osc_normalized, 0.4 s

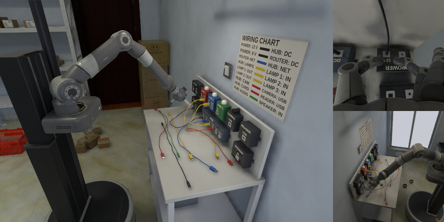R 738 411 78, 64 22 -73, -26 96 6, 23, tips 0 -24 158, 30 119 162, 0 22 160, -30 121 160. Camera 507 -860 671, 4 89 -45, 100 -4 -1

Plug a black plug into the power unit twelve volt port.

[-0.071, 0.002, 0.094, -0.040, 0.199, -0.027, 0.70, 0.000, 0.000, 0.000, 0.000, 0.030, -0.029, 0.000, 0.000, 0.000, 0.000, 0.010, -0.011]
